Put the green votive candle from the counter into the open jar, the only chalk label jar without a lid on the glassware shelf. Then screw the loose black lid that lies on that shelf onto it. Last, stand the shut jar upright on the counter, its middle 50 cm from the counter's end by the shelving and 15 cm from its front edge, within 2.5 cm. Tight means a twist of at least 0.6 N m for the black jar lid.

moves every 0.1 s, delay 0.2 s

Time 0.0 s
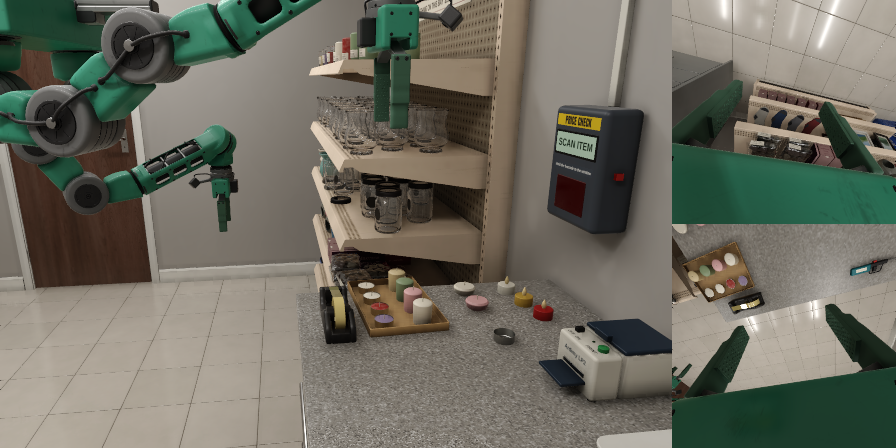C517 R519519431500600500511500401104e432491443 L416610614500600500489500599104e338572565

hold
B503504500
B512514500
B522526500
B529535501
B530537501
B526531500
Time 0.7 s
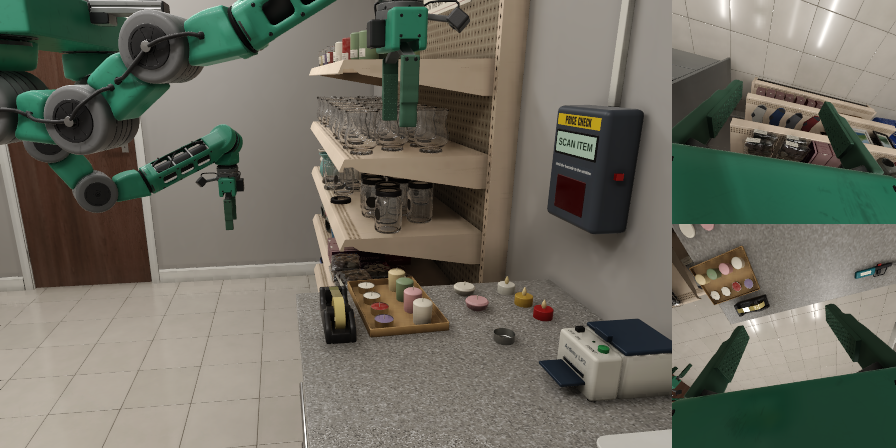C517 R524519438500600500511500401104e436491449 L421610621500600500489500599104e342572571

B518520500
B507508500
hold
hold
hold
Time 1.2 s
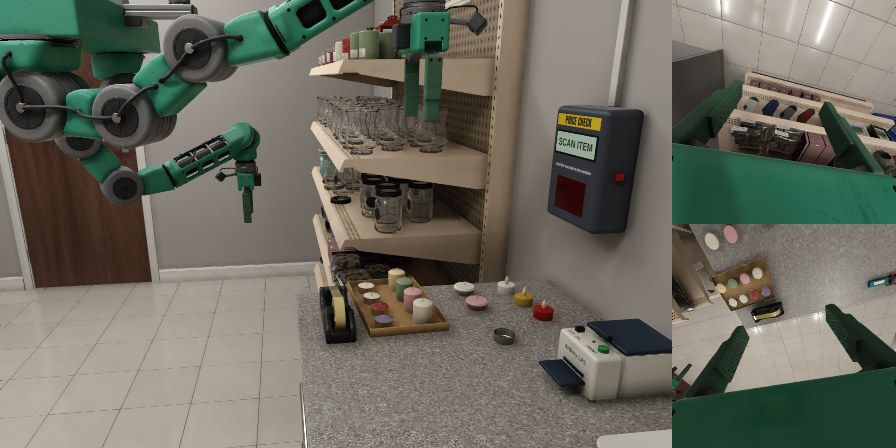C517 R533519452500600500511500401104e446491464 L429610634500600500489500599104e352572586

hold
hold
hold
R500497500e500497500 L500497500e500497500
R500490500e500490500 L500490500e500490500
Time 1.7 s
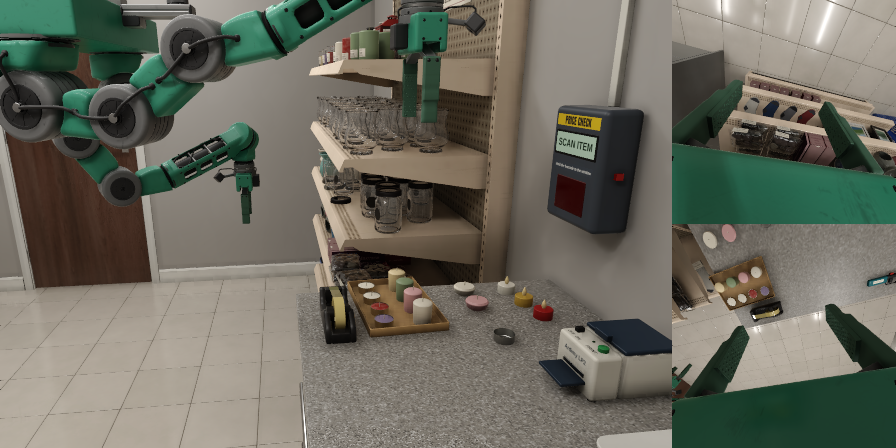C517 R532519451500600500511500401104e446491464 L429610634500600500489500599104e352572585

R500481500e500481500 L500481500e500482500
R500475500e500475500 L500475500e500477500
R500473500e500473500 L500472500e501475500
R500473500e501474500 L500473500e501474500
R501477500e501478500 L500478500e500476500
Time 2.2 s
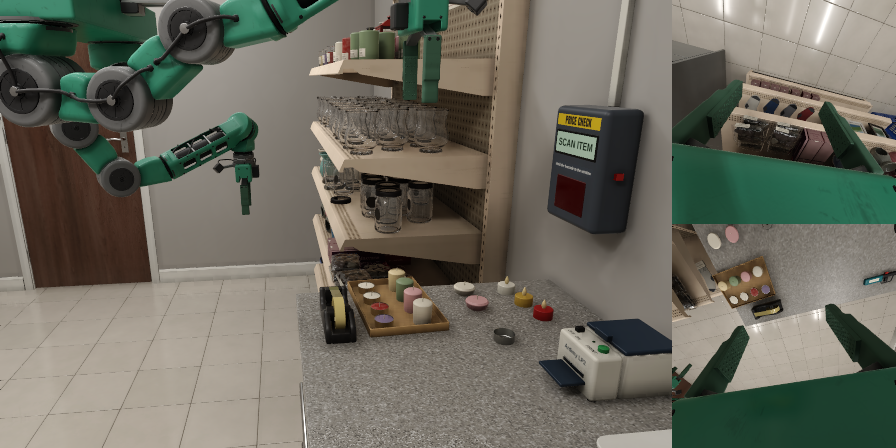C517 R532510451500600500511500401104e446484464 L429601634500600500489500599104e352566586

R500485500e501484500 L500486500e499481499
R500494500e500493500 Le499490500
hold
hold
hold
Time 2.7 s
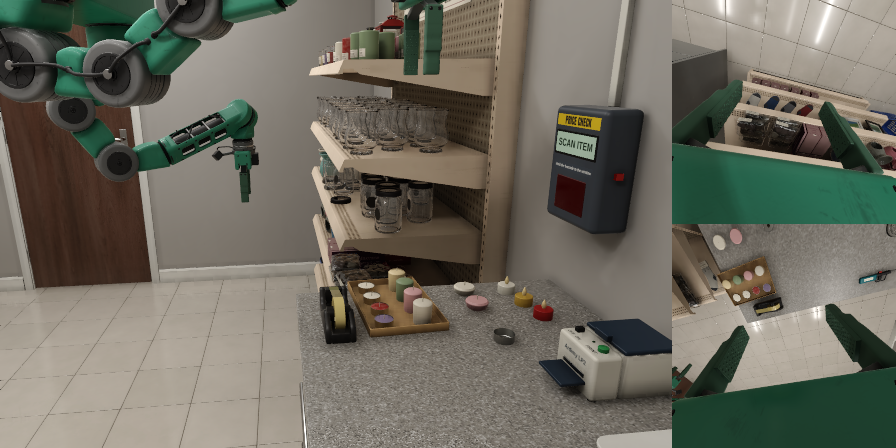C517 R532502451500600500511500401104e446475464 L429593634500600500489500599104e352555585

hold
R500501500500500500460 L500499499
R500505502499497501460 L501496497501503498500
R500511506498493501460 L502492494502506496500
R499520511496488502500 L503487489503510493500
R499526514495485502500 L505483485504514491500
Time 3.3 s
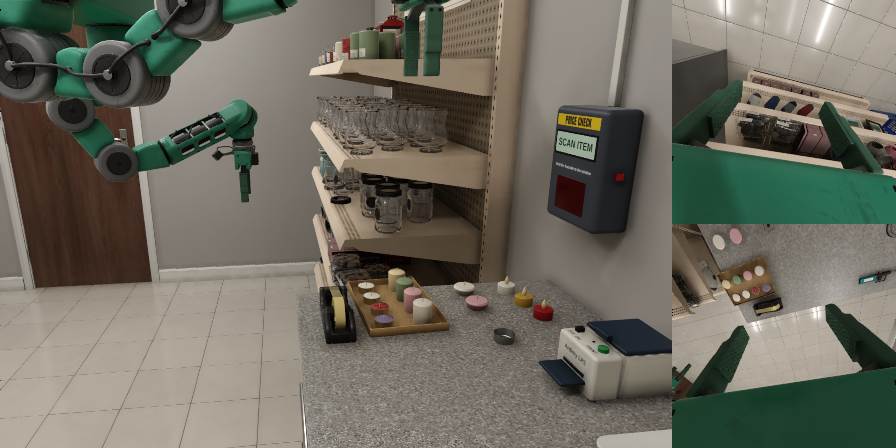C517 R532503452500600500513500401104e446475464 L429592634501600501490500600104e351555585

R500530516494482503460 L506481482505516491500
R501530516493482503467 L508482482505516491496
R501531517493481503500 L510485482506516492500
R500530516494482503500 L511487483508516493500
R500531516494482504500 L513489483510516494500
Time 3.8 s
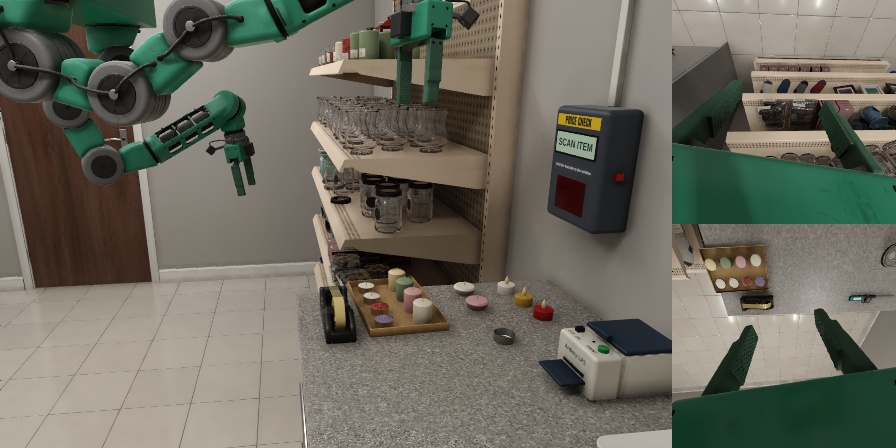C517 R533516459497599490539492408071e445484470 L432584626516598506514491599104e343557582

R501530516494482503500 L514491483511516495500
R502530516494481503500e498515508 L515492484511515496500e497514510
R501530516494481503500 L515492483511515496500e498514511
R502530516494482503500 L516492483511516496500
R501531516494482503500 L514493483511516496500
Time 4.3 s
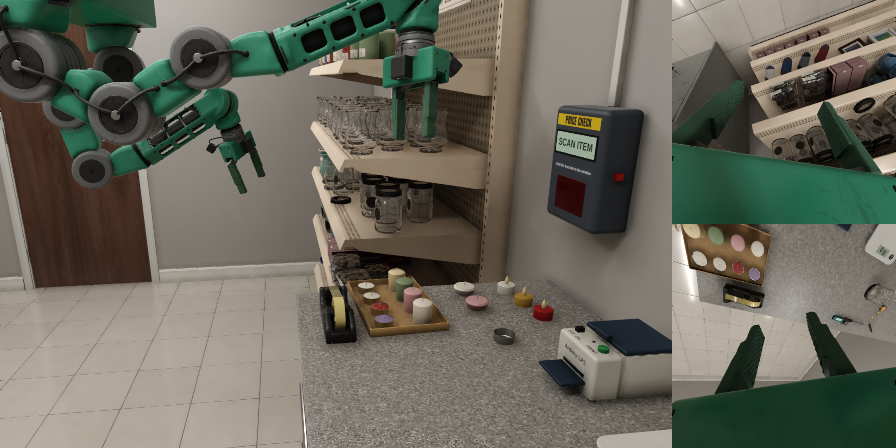C517 R533532467497597478568486428056e444495477 L438579617529594517539472588100e338561585

R501529517494482503500 L515491483511515495500
R502529517494482503500 L516491483511515495500
R502531516494482503500 L516491482511516496500
R502530516494482502500 L515492482511516496500
R502530517494481503500 L515491482511515495500
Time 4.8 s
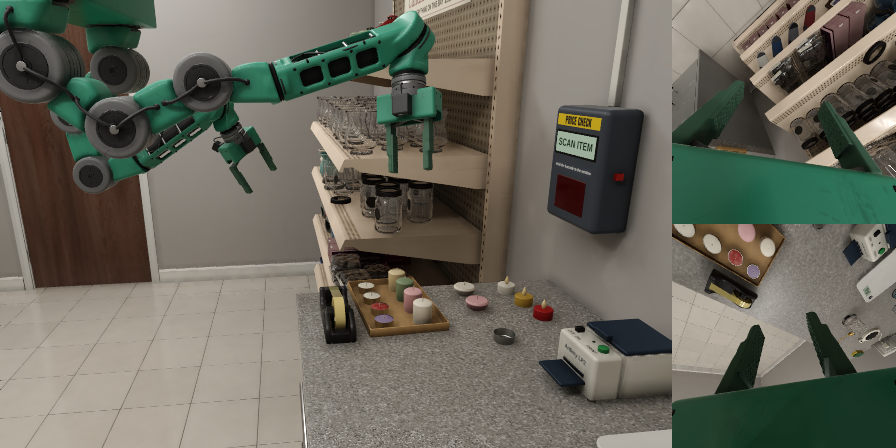C517 R534548476500594466588484456056e441505484 L447574608543587526558452566100e336564591

R502530518494481503500 L514492483511515495500
R503530517494482503500 L512493486509512497500
R503531516493482503500 L508495490506508498500
R503530517493481503500 L504498495502504499500
R502530518494481502500 L501500499
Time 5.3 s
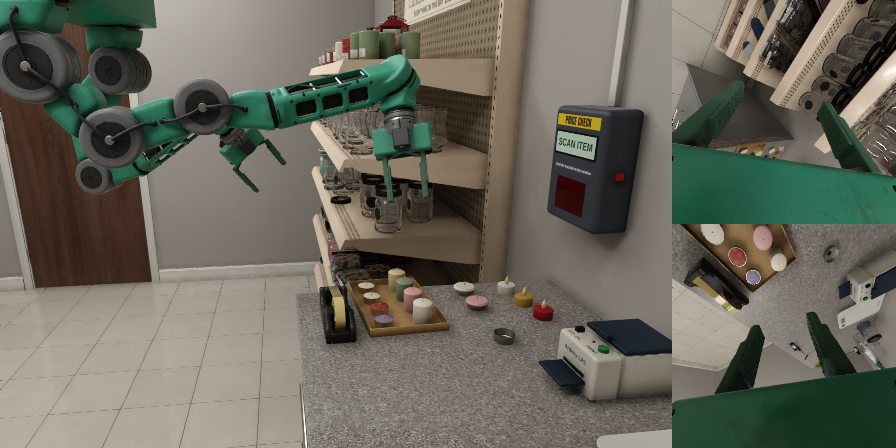C517 R535565485509590457599486492056e437517490 L454570599556577529568437536100e337566595

R502530518495482503500
R503530517494482503500
R504530518494482503500
R503531518494482503500
R503531518494482502500
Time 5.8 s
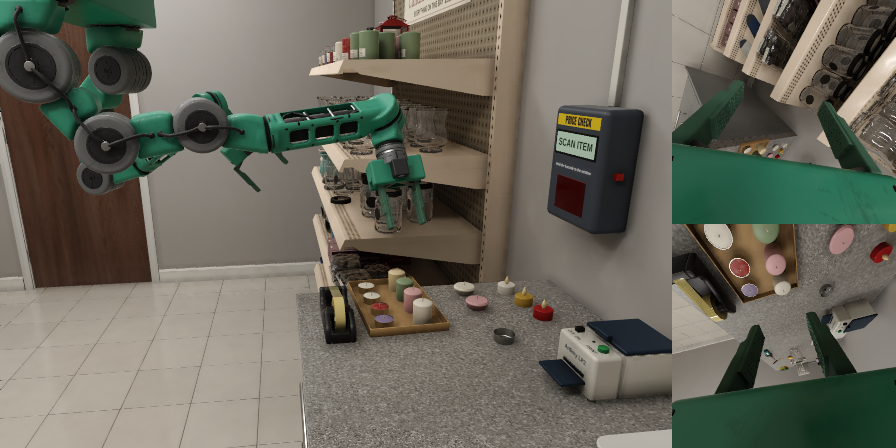C517 R536579493519586452597492523056e435524494 L455569598557577528569436534100e337566595

R502531516495483502500
R501533511497488502500
R501532505
R501521501499499500500
hold
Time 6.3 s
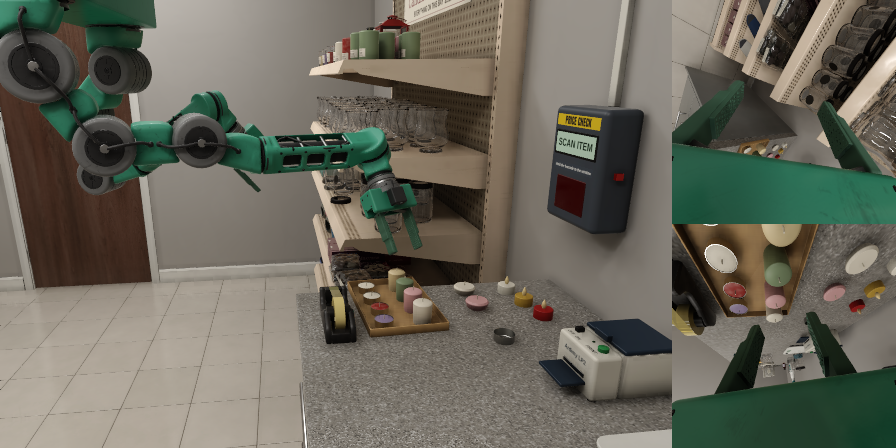C517 R537598502529582451586500551056e432533498 L455570598557577528569436534100e337566595

hold
hold
hold
hold
R501506500500500500497
R501513500e501508500 Le500499500
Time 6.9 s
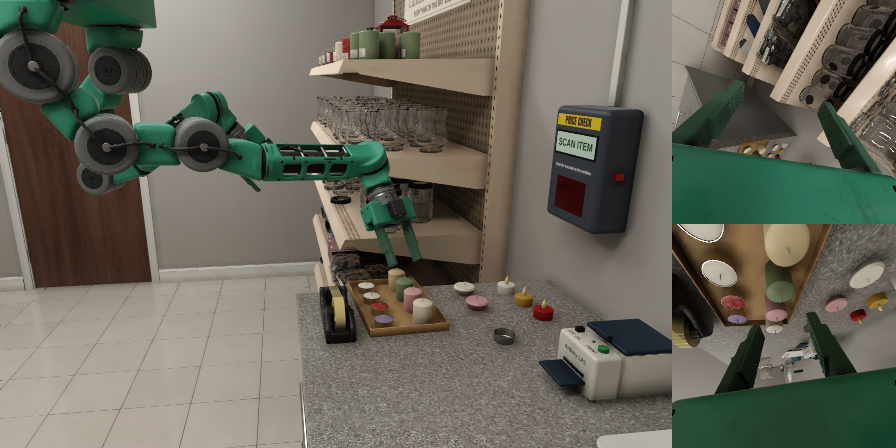C517 R538601502529582451586501552056e433533498 L455570598557577528569436534100e337566595

R501521501e502512500 Le500498500
R502525501e503509501 Le500498500
R502524501
R501521500
R500516500
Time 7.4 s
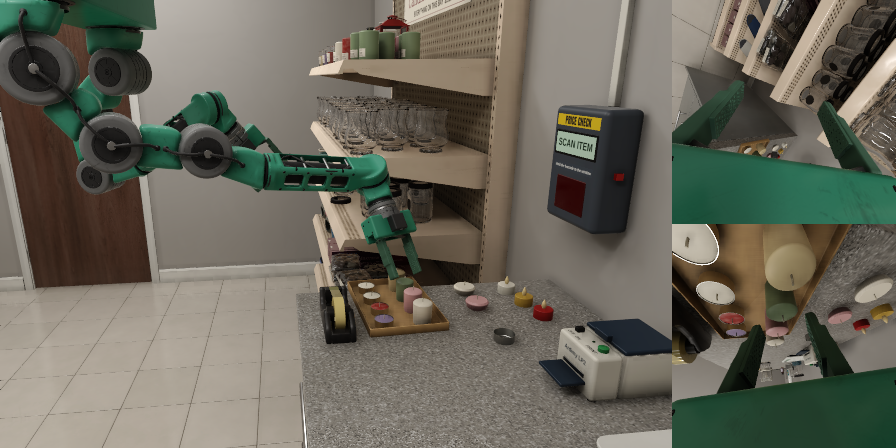C517 R538611502529582450586501551053e435537499 L455570598557577528569436534100e337565595

R499511500
R500505500
hold
hold
R500500500500500500478
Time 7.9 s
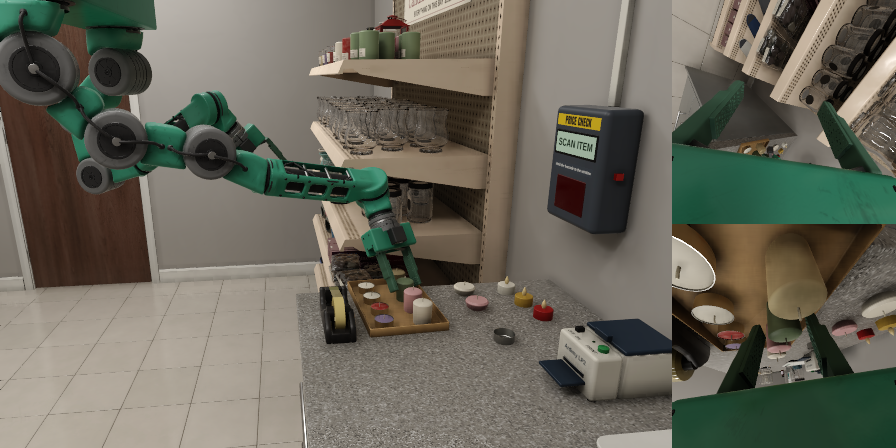C517 R538616502529582450586501552053e436537499 L455569598557577528569436534100e337565595

hold
hold
hold
hold
hold
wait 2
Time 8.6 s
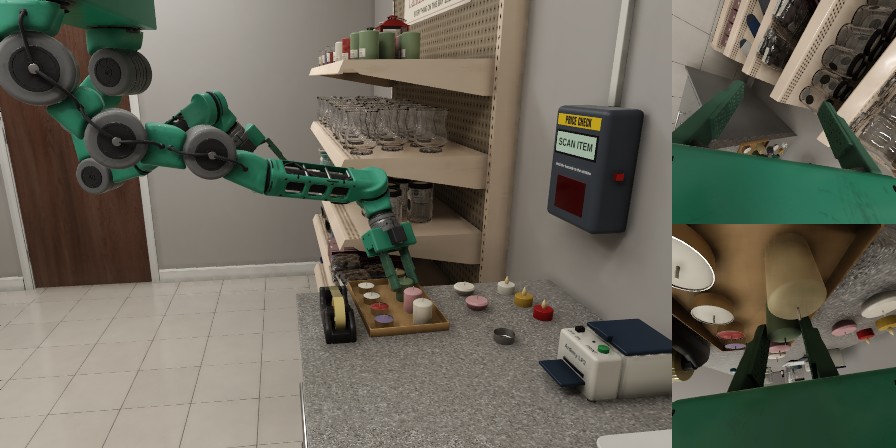C517 R538616502529582450586501552038e436537499 L455569598557577528569436534100e337565595

R500500500500500500491
hold
hold
hold
hold
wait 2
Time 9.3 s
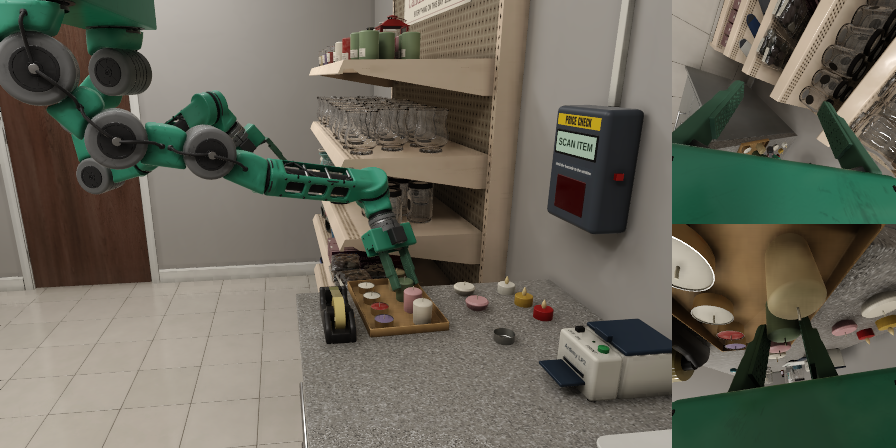C517 R538616502529582450586501552037e436537499 L455569598557577528569436534100e337565595

R500492500 L502501496503502499500e496492503
R500483500e494502497 L504502493506505499500e496493506
R500469501501500500500 L506505488511508499500e499498508
R497463500502500500500 L508508484514510499500
R493460498505502501500 L510506481516512499500
R485469496508504503500 L510507481516512499500
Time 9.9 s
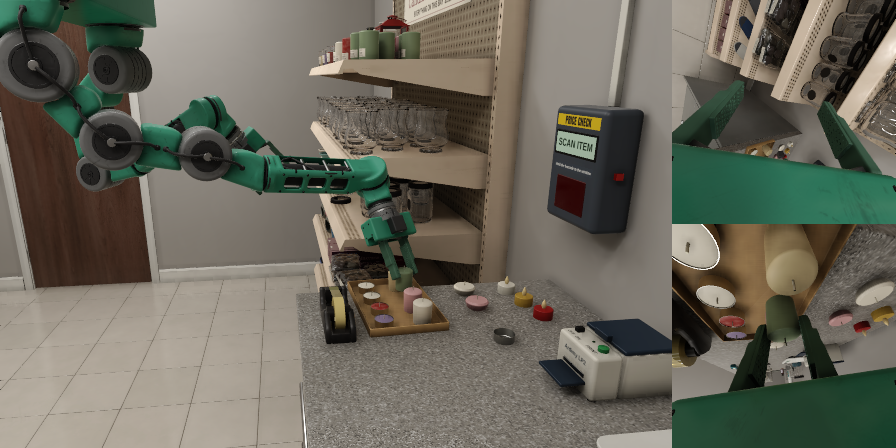C517 R538608502529582451586500552037e434538498 L457571595561573532570432521100e336564598

R476477496512505505500 L510507480516512499500
R470481495516506506500 L510506480516512499500
R468484495518507507500 L510507480516512499500
R468484495518507507500 L510507480515512498500
R469484496518507507500 L510507480515512498500
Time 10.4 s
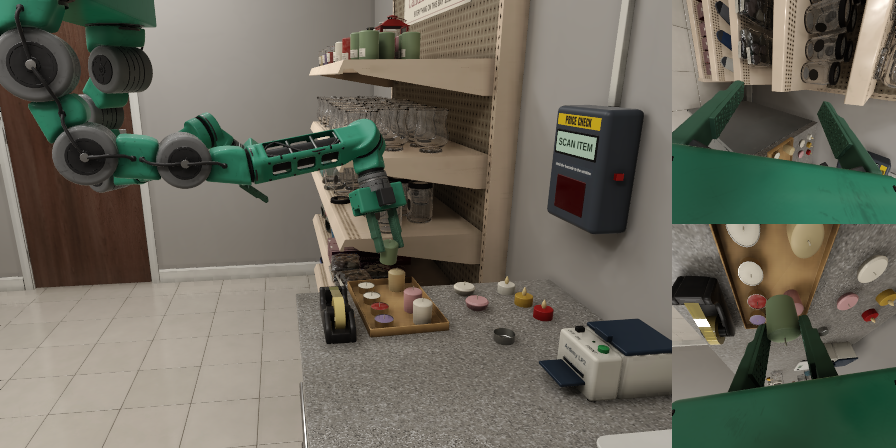C517 R526592500520593470590495543037e424541490 L463575583570560538570431482100e340566603

R468483497518507507500 L510507480516512499500
R468483496518507507500 L510506479516512499500
R468482496518507507500 L510506479516512499496
R468482496518507507500 L509507479516512499500
R469482497518507507500 L510507479516512498500
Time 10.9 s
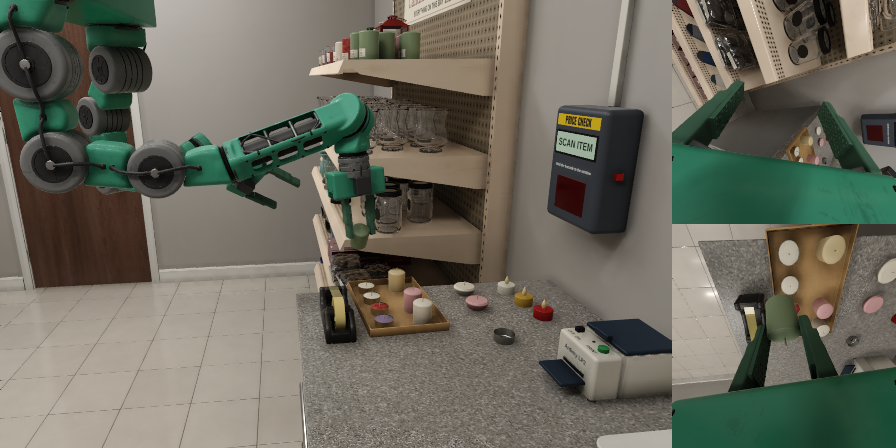C517 R511584499508600497595493532037e416542483 L468578574579549537562438452100e342568604

R469482497518507507500 L510507479516512498500
R469481496518507507500 L510506479515512499500
R469480496518507507500 L510506478515513499500
R471481496517506507500 L509507478516513499500
R477486497514505506500 L509508478516512499500
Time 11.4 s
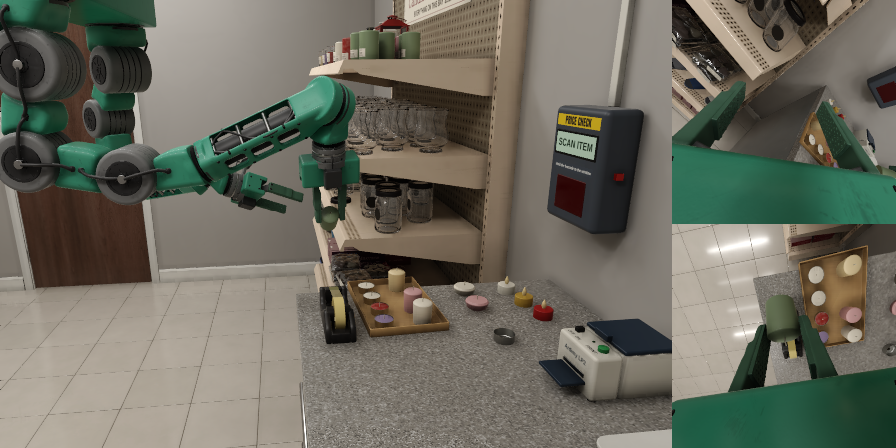C517 R493573497498595531599496517037e405544475 L473582562588536531545457422096e346569603

R485491498510503504500 L509507478516512499500
R493495499505502502500 L510506478516512498500
R497498500 L509507478516512498500
R499501500500500501500 L509508478515512499500
L508508479515512499500
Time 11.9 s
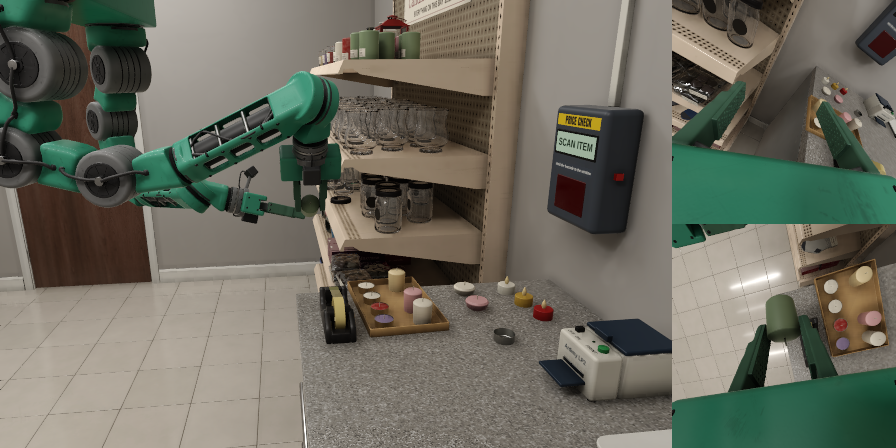C517 R486568496495589545599500511037e400544472 L478585551594527521527480406096e349571602

L507506483512509499500
L505504488508506499500
L502501494503503500500
hold
L500500500500501500500
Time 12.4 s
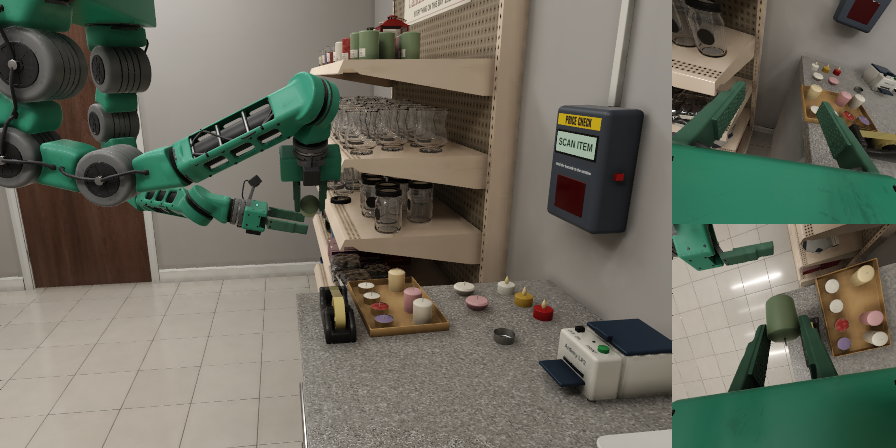C517 R486569496495589545599500511037e400543472 L481588542597522511512500401096e351572600

hold
L500500500
B500501500
B500505500
B499512500
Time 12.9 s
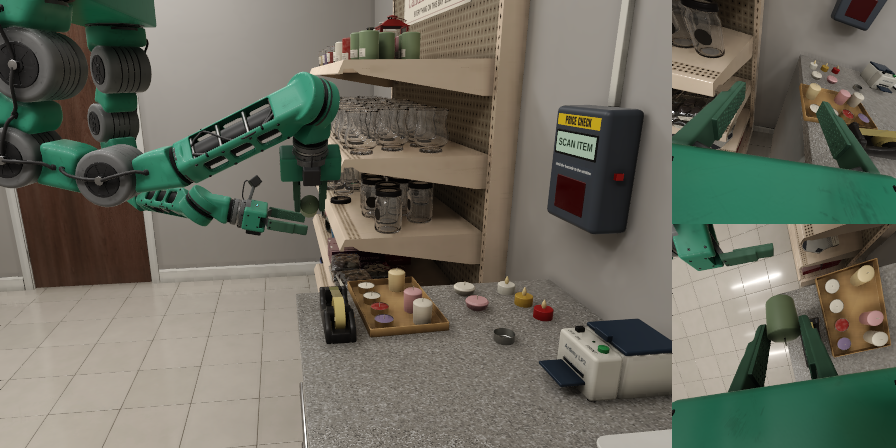C517 R486569496495589545599500511037e400543472 L481588542597522510511500401096e351571600

B499519500
B499525500
B499530500
B498536499
B498542499
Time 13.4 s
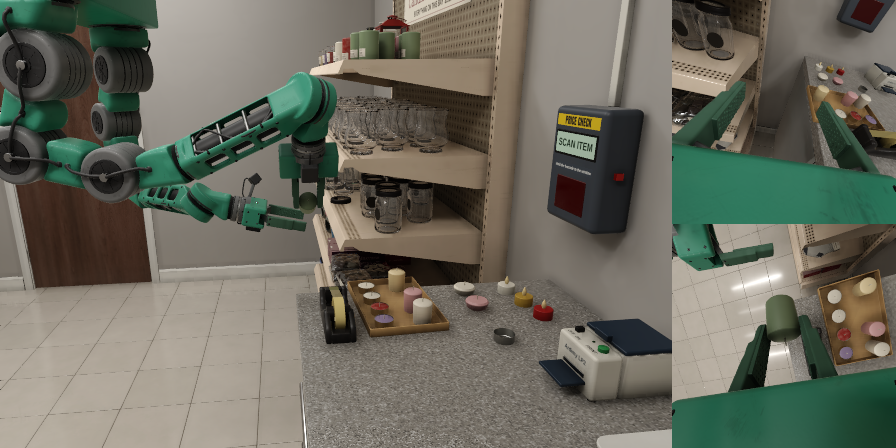C517 R485569504495589545599500511037e399543480 L480588551597522511511500401096e350571608

B498547500
B498551500
B498556500
B498560499
B497564499
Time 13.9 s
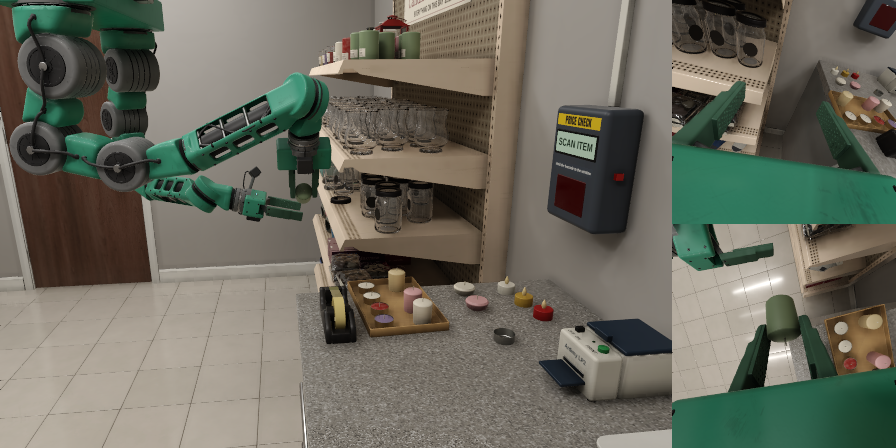C517 R481569528495589545599500511037e395543502 L476588575597522510511500401096e346571630

B497567499
B497570500
B497571500
B497572499
B497573499
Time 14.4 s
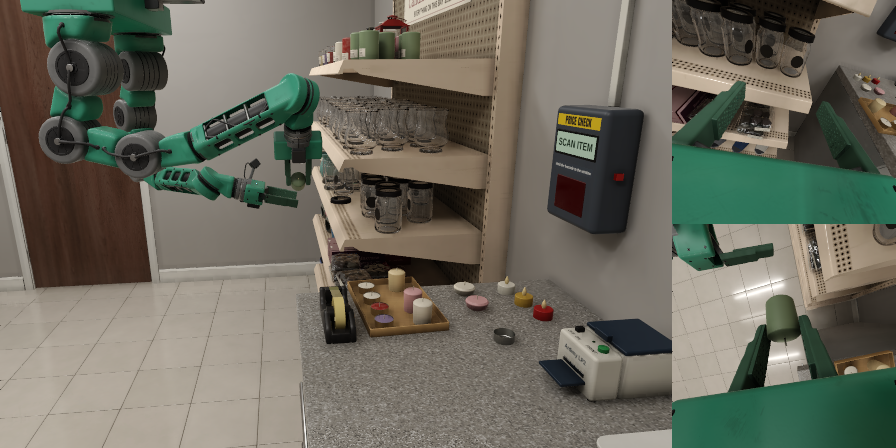C517 R475569564495589545599500511037e390543537 L471588610597522510510500401096e341571665

B497574499
B497574500
B497573500
B497572499
B497570499
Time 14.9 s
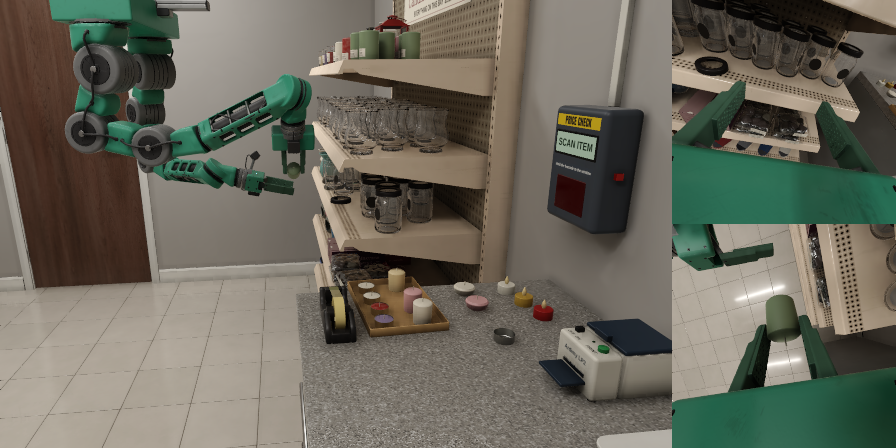C517 R469569603495589545599500511037e384543576 L465588649597522510510500401096e336571704

B497568500
B498566500
B498562499
B498558499
B498554500
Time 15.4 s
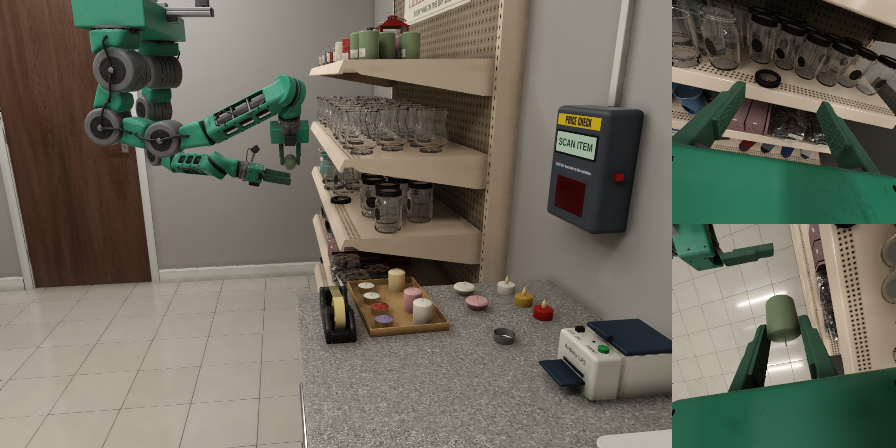C517 R464569640495589545599500511037e379543613 L460588686597522510510500401096e330571742

B498549500
B498544500
B498539499
B498534499
B499528500
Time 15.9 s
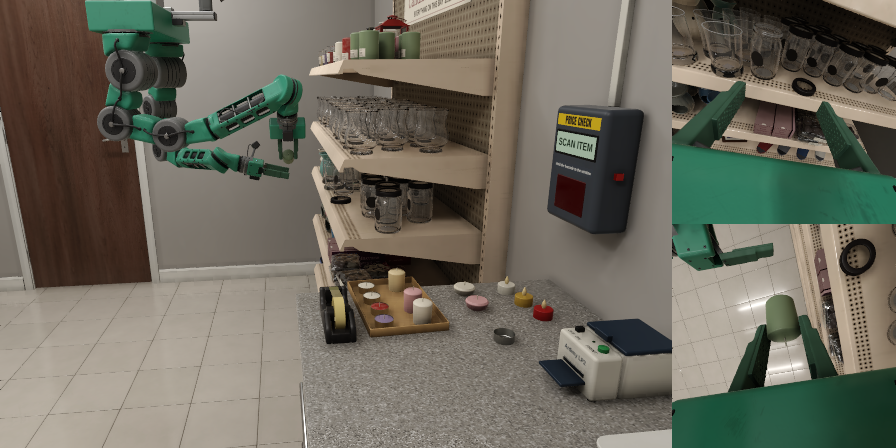C517 R460569666495589545599500510037e375543641 L456588713597522510510500400096e326571770

B499522500
B499516500
B500510500
hold
hold
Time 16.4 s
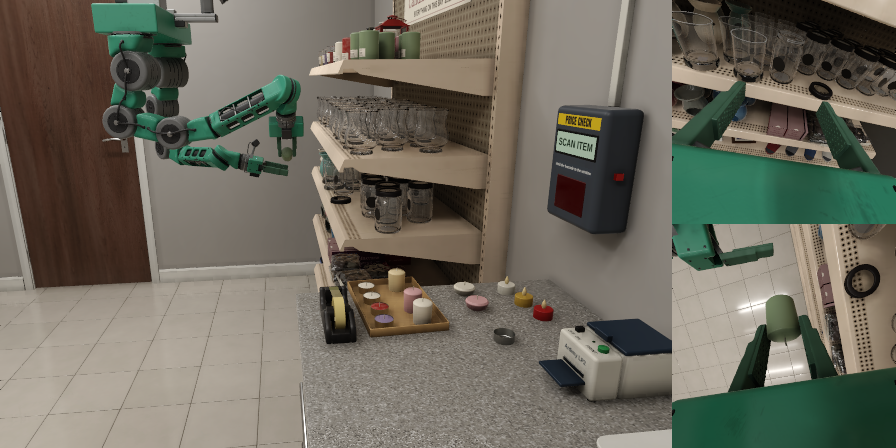C517 R458569678495589545599500510037e372543655 L454588725597522509510500400096e324571784

hold
hold
hold
hold
L501500500500500500492
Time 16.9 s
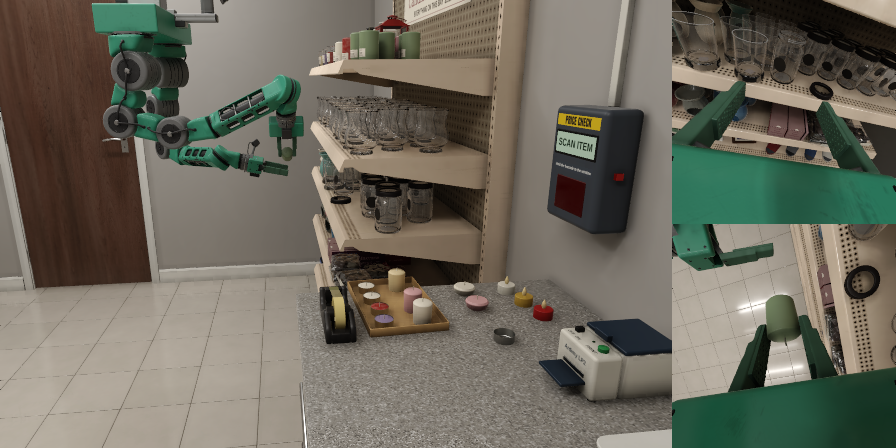C517 R458569679495589545599500510037e372543656 L454588725597522510510500400096e324571784

L507502499500498500500
L516504499500496499500
L530506497500493498500
L541509497501491497500
L547510496501489497500
L547511496501488497500
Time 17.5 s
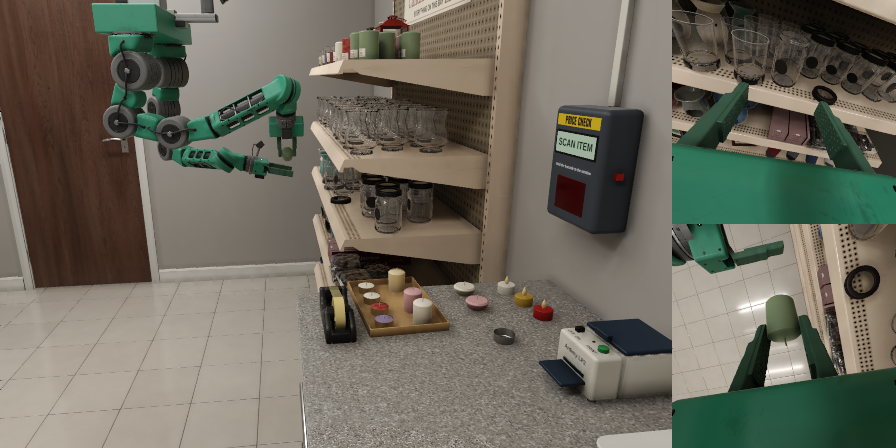C517 R458569679495589545599500510037e372543656 L463590725596520517517500401088e334573775

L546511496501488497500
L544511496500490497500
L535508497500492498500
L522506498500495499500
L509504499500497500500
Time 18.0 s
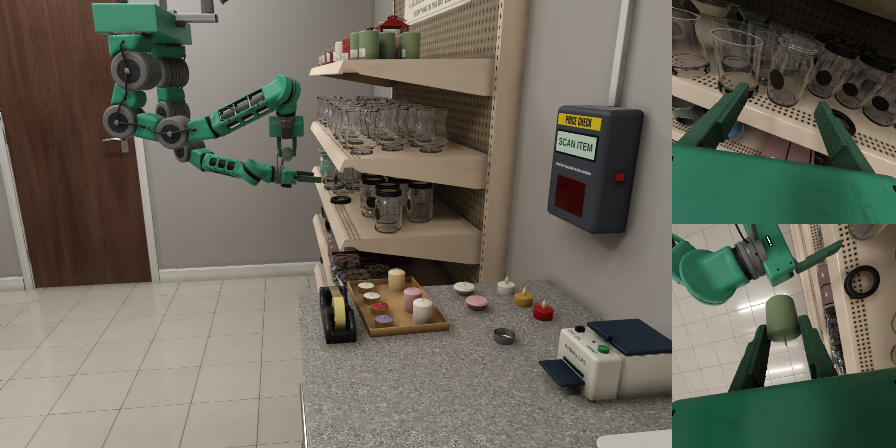C517 R458569679495589545599500510037e372543656 L487596723592514536536500407088e357569757

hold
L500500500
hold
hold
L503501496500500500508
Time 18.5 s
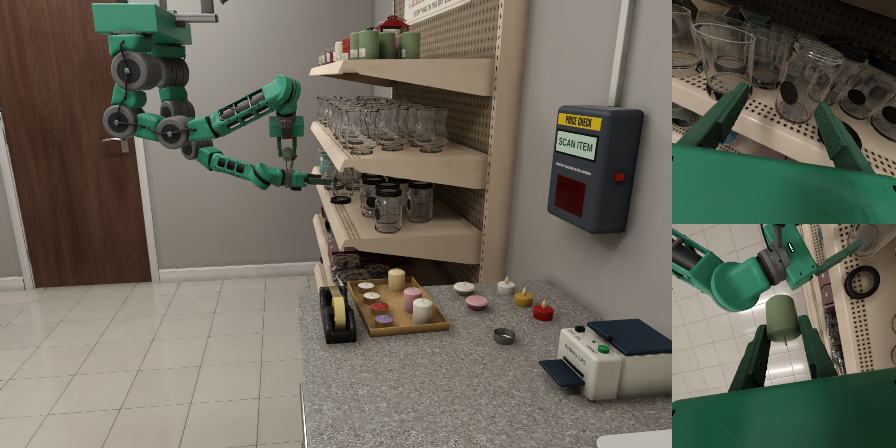C517 R458569679495589545599500510037e372543656 L491597723591514540540500408088e361568754

L506502491
L511501485
L514501484
L518501491
L521501501
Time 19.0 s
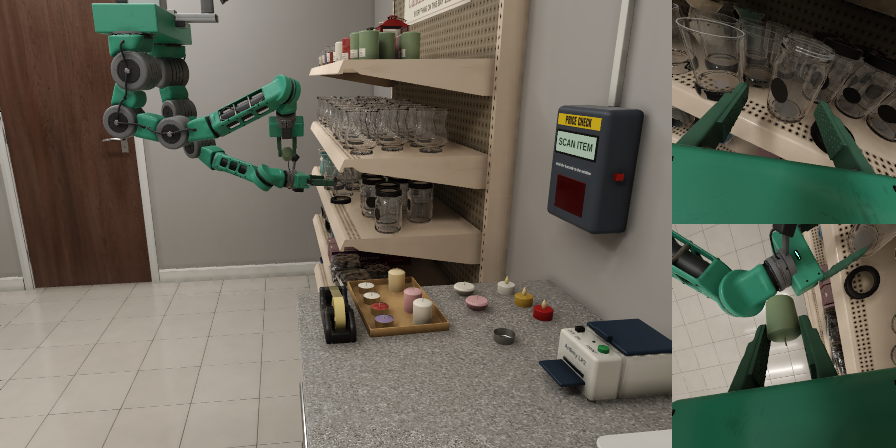C517 R458569679495589545599500510037e372543656 L494597718591514540540500408089e364566751

L523501508
L523500510
L522500509
L521499509
L516500507
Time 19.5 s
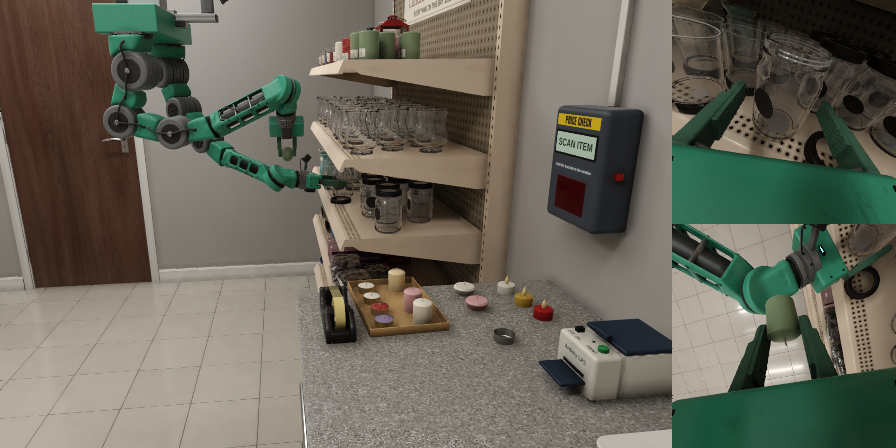C517 R458569679495589545599500510037e372543656 L505598720591514540540500408096e374560747

L510500505
L504501502
hold
hold
L500499499500500500464
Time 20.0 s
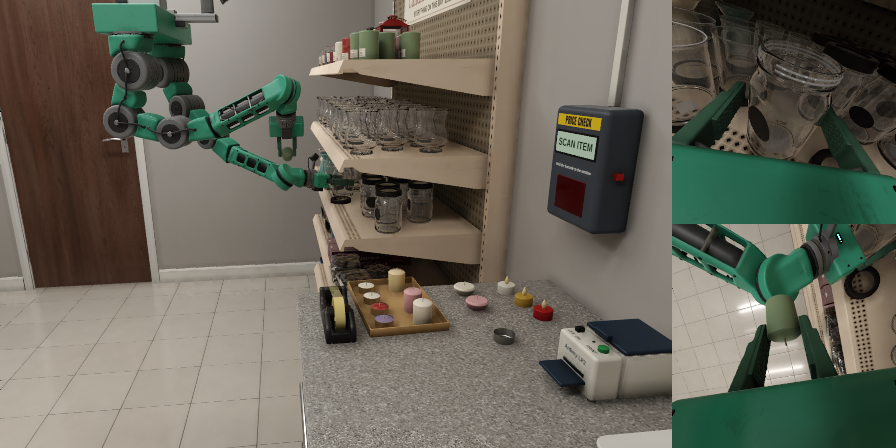C517 R458569679495589545599500510037e372543656 L511598723591514540540500408096e380556746

hold
hold
hold
hold
hold
hold
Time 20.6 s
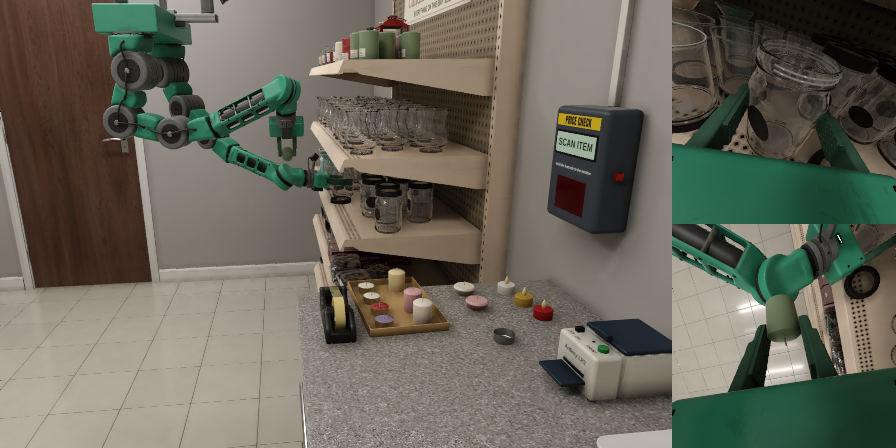C517 R458569679495589545599500510037e372543656 L511598722591514540540500408080e380556746

hold
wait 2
L497497499
L491493496
L479492491
L468495486
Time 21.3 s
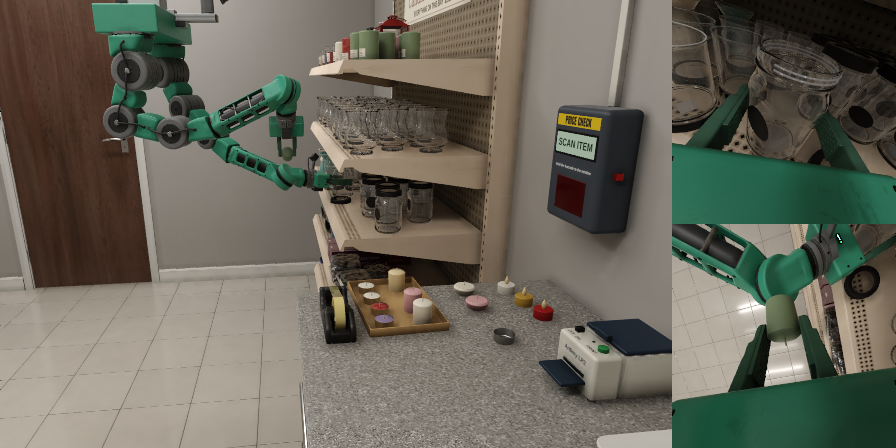C517 R458569679495589545599500510037e372543656 L510597722591514540540500408079e378557746

L459498483
L455497481
L456496483502501500500
L461496488506502501500
L472495498511503502500
